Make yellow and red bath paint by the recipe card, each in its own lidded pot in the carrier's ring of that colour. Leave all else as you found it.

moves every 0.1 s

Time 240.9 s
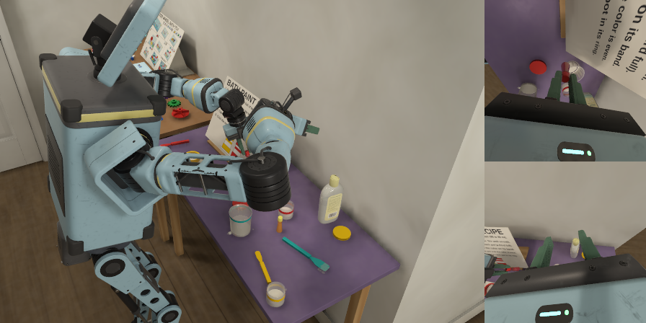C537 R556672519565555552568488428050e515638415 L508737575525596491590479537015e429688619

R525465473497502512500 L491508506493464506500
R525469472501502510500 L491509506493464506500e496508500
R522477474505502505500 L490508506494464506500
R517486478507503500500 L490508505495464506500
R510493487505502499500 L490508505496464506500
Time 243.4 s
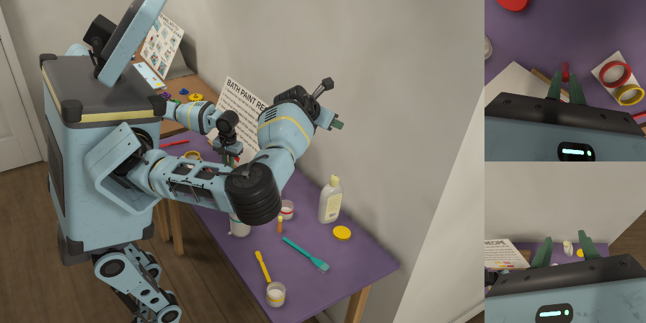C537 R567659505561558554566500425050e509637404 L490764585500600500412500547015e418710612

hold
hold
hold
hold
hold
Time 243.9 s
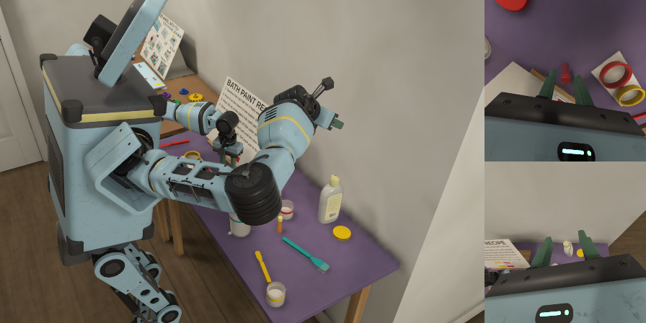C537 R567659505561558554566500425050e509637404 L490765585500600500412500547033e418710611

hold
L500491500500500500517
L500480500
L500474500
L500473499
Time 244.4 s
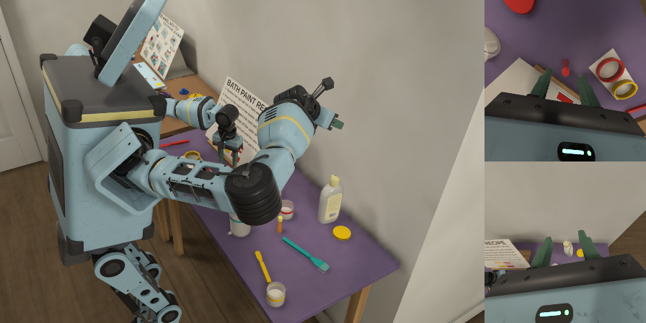C537 R567659505561558554566500425050e509637404 L491758585500600500412500547050e418708613

L500477500
L500482501
L499491500
hold
hold
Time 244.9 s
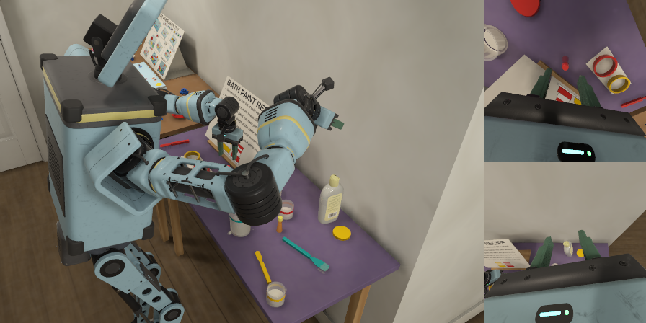C537 R567659505561558554566500425050e509637404 L490750585500600500412500547050e419706614

hold
B500499500
B499497500
B498493500
R500500499501500500500 B498490500
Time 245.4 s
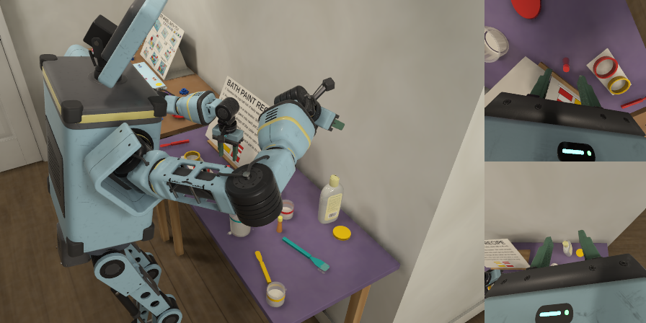C537 R567659504561558554566500425050e509637402 L491750584500600500412500547050e420706613

B497486500
B496483500
B496480500
R500500499 B495477500
B494474500
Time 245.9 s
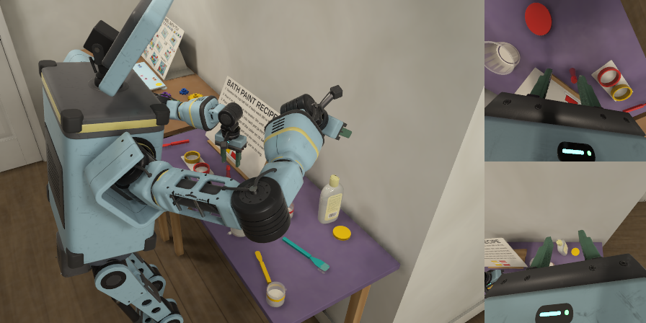C537 R571659493561557554566500425050e512637393 L494750573500600500412500547050e423706603

B493471500
B493469500
B493468500
B492466500
B492465500
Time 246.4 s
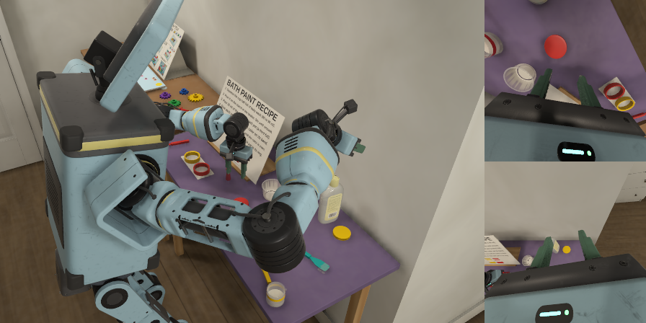C537 R576659477561557554566500425050e517637376 L499750557500600500412500547050e428706586

B492463500
B492462500
B491462500
B491462500
B491462500
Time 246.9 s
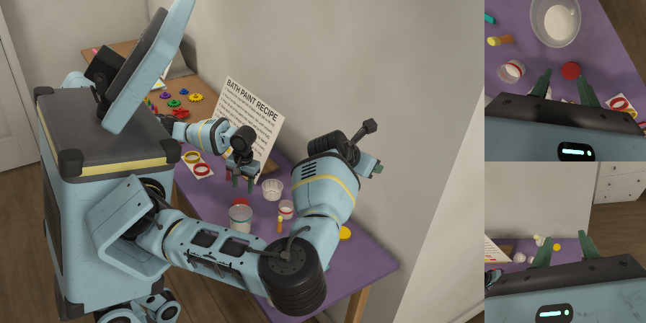C537 R582659457561557554566500425050e523637355 L505750536500600500412500547050e434706566

B492462500
B492463500
L501500500 B492464500
B492466500
B493468500
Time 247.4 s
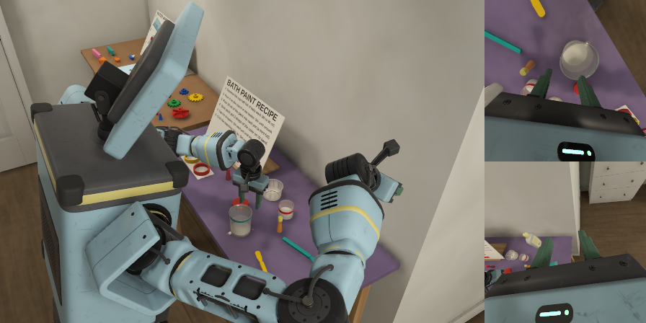C537 R588659437561557554566500425050e529637335 L511750516500600500412500547050e440706546

B493469500
B493471500
B494474499
B495477499
B496480500
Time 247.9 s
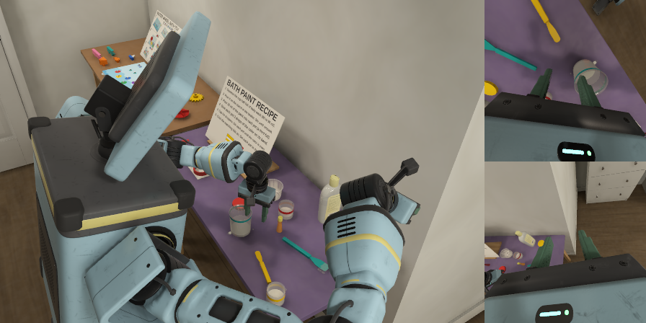C537 R593659420561557554566500425050e533637320 L516750500500600500412500547050e445706531

B496483501
B497487500
B498490500
B498493500
hold
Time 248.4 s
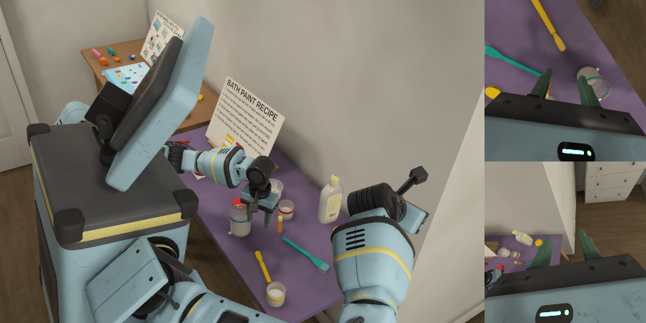C537 R594659414561557554566500425050e536637313 L518750494500600500412500547050e447706524

hold
hold
hold
hold
hold
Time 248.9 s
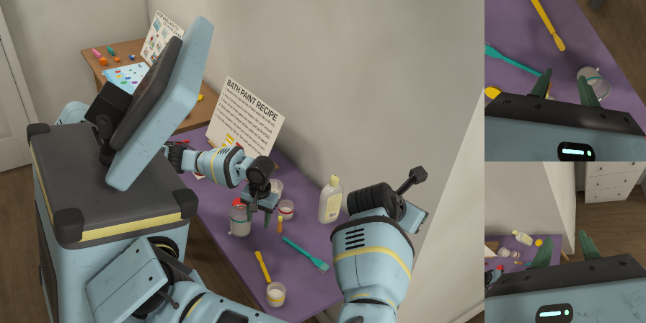C537 R594659415561557554566500425050e536637313 L517750494500600500412500547050e446706524

hold
hold
L502504487500492500485
L504508473500483500500
L506511460500475500500
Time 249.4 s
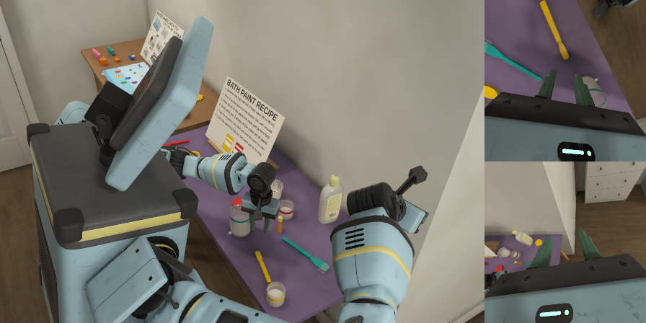C537 R594659415561557554566500425050e536637313 L518752489500600500406500535035e448708520

L508512453501470500500
L509514450501468500500
L508513452500469500500
L506511460500474500500
L505508472500482499500e507506478
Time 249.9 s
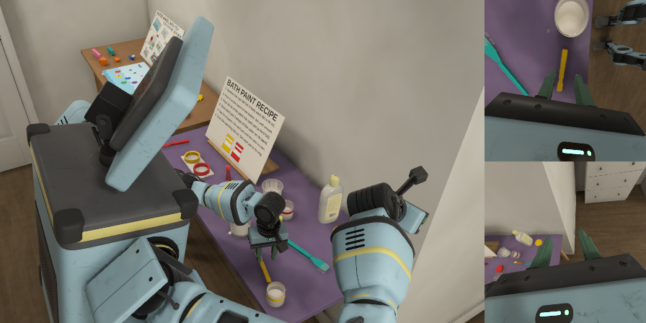C537 R594659415561557554566500425050e536637313 L523759462499600500403499477035e455717499

L502504485500491499500
L501501496500497500500
hold
hold
hold
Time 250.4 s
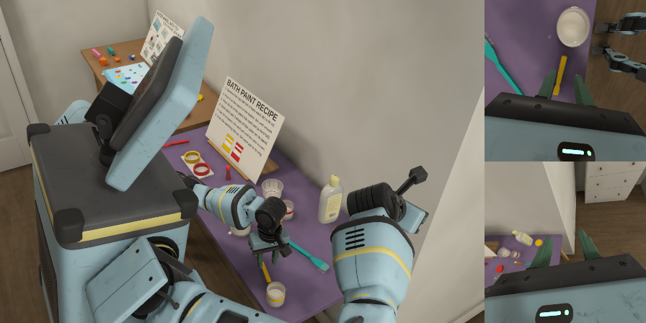C537 R594659415561557554566500425050e536637313 L523760460500600500404500472035e457718497

hold
hold
L502511501
L505523502500501500500
L504530501
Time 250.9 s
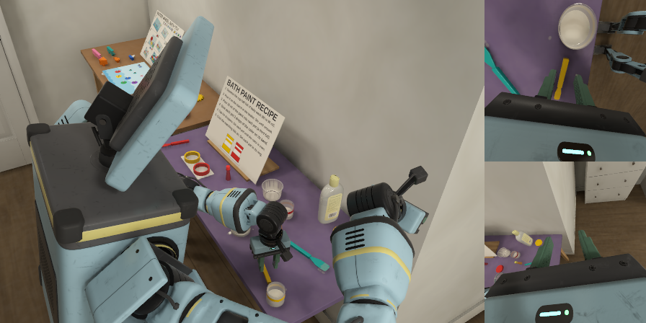C537 R594659415561557554566500425050e536637313 L525766460499600500404499473035e456718496

L502531500
L500527500
L500521500
L500514500
L499510500
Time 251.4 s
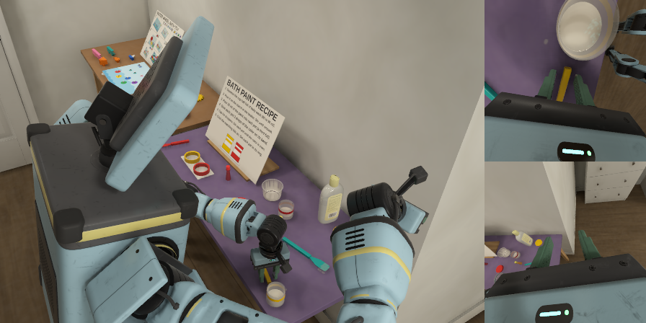C537 R594659415561557554566500425050e536637313 L525778460499600500404499473035e455721493

L500505500
hold
hold
L500500500500500500465
hold
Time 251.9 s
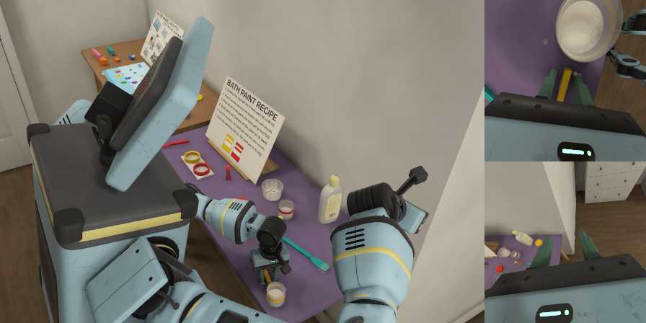C537 R594659415561557554566500425050e536637313 L525779460500600500404500473026e455721492

hold
hold
hold
hold
hold
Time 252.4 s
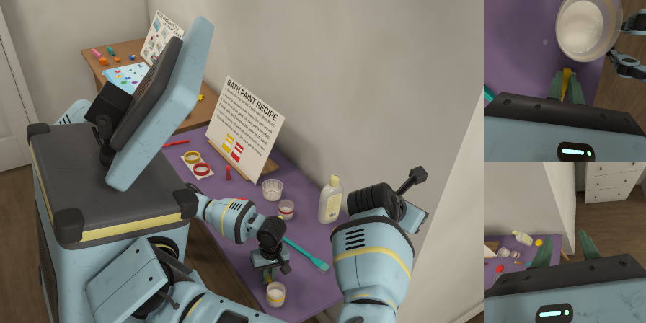C537 R594659415561557554566500425050e536637313 L525779460500600500404500473013e455721492

hold
L500486500e502496506
L500472500
L498465498497499498500
L495465495494497497500
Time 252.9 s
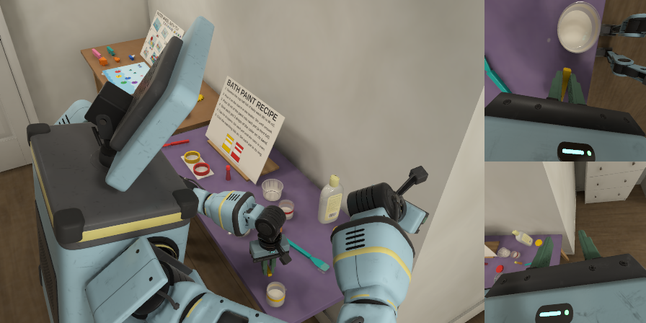C537 R594659415561557554566500425050e536637313 L524767460502600497404501472013e455720495

L492471492489495495500
L489477489485494493500
L487481487484494492500e473512510
L488481487484494492500
L488481488484493492500
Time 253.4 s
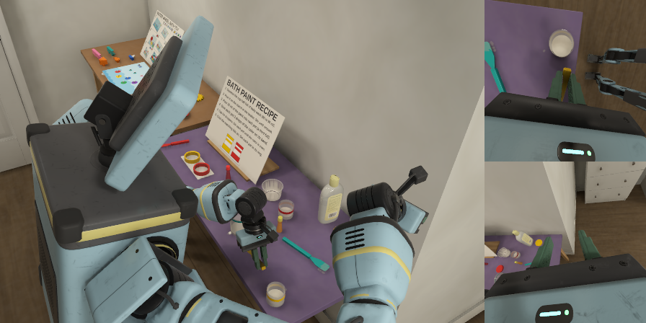C537 R594659415561557554566500425050e535637313 L518754454518594471408505460013e443725500

L487481488483493492500
L488480488484493492500
L488480488484494492500
L488479489484494492500
L488479489484493492500
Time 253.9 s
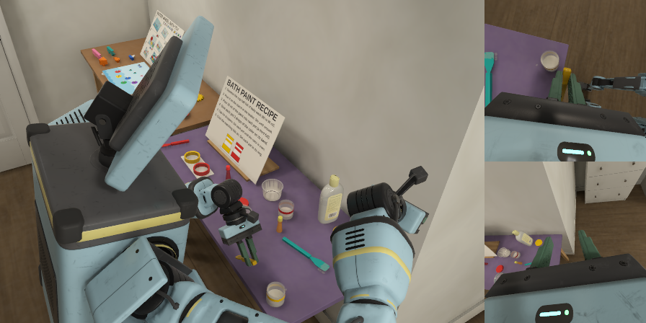C537 R594659415561557554566500425050e536637313 L511743447537577448415505447013e426732499

L488479489484493492500
L488479489483494491500
L489480489484494492500
L490482491486494493500
L494489495492497496500e483502496
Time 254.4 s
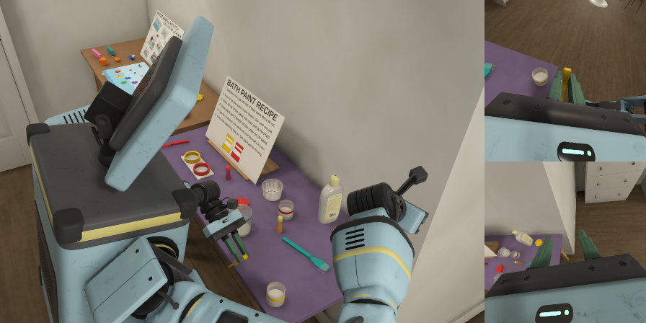C537 R594659415561557554566500425050e536637313 L505732442553554435422500437013e409736493

Le495500502
L501500500500500500500
hold
hold
hold
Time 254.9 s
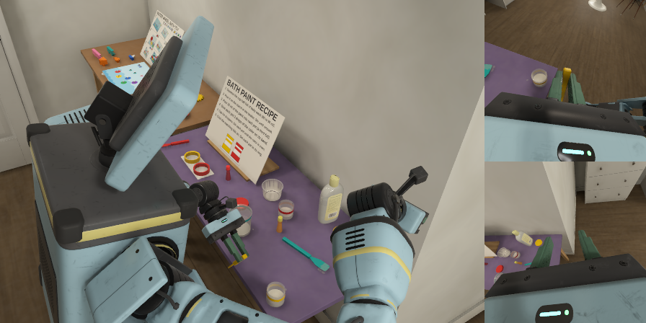C537 R594659415561557554566500425050e536637313 L505732442553553434422500437013e408736494

hold
L500500500
hold
hold
L510500499495500496500
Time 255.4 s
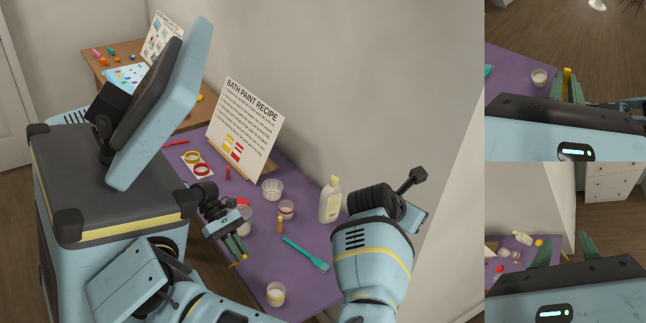C537 R594659415561557554566500425050e536637313 L505732442553553434422500437013e408736494

L521500498490500492500
L525501499487500490500
L526500499487500489500
L526500499487500489500
L526499499487499490500
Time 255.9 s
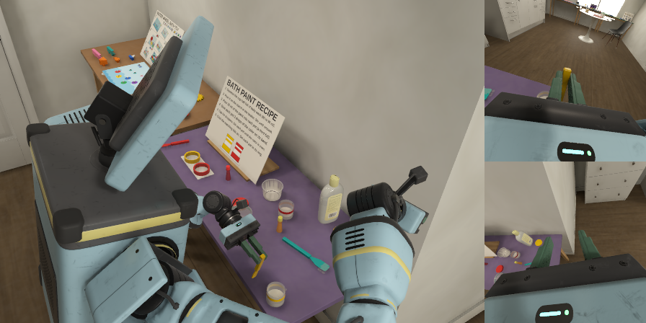C537 R594659415561557554566500425050e536637313 L520732441561524424422500437013e411737489

L526500500487499490500
L525501500488500490500
L520507501490499492500
L514515500493499494500
L507523500496500496500
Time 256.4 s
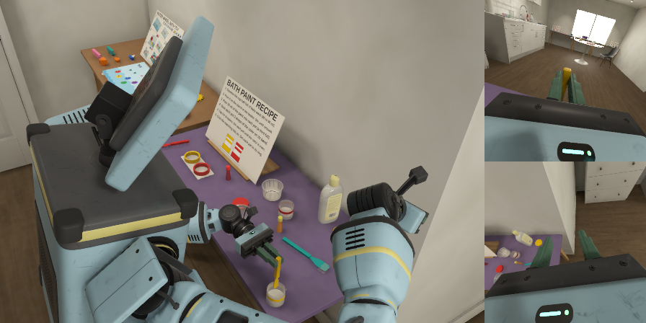C537 R594659415561557554566500425050e536637313 L530737441563500423423500437013e418738481

L502527500
L500527500
L500524499
L505514494
L507505490
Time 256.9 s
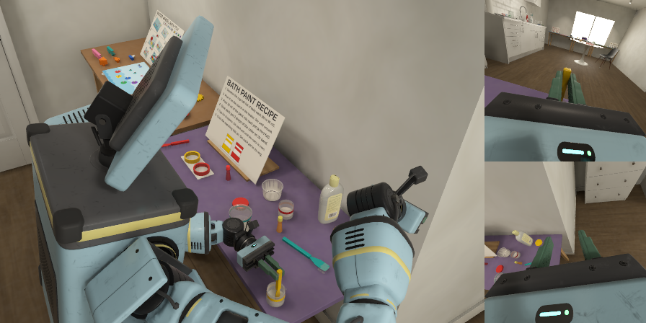C537 R594659415561557554566500425050e536637313 L531748440563499422422500437013e420738477

L499500496
L488500505
L487500513
L494500516
L505500507
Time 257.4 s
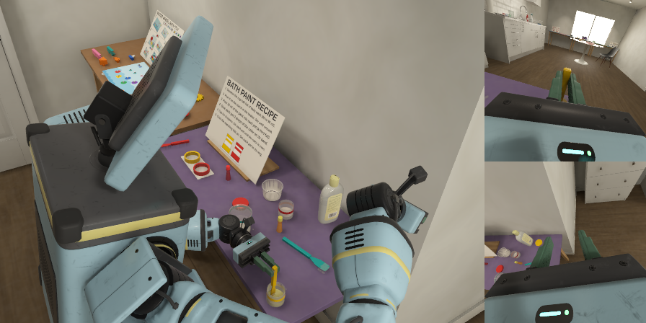C537 R594659415561557554566500425050e535637313 L528748443563500422422500437013e417739479

L514500496
L513499487
L506500484
L494500492
L486500504
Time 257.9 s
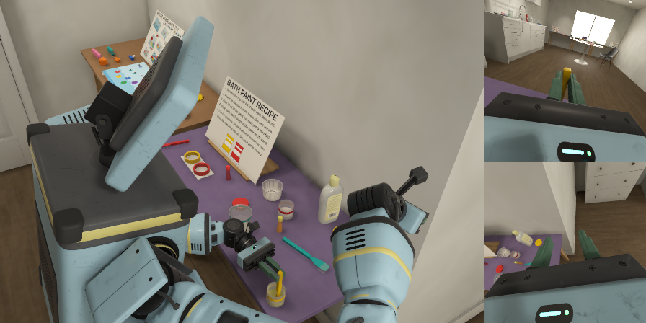C537 R594659415561557554566500425050e536637313 L532748439563500422422500437013e420738476

L487500514
L495500516
L506500507
L514500496
L512500487
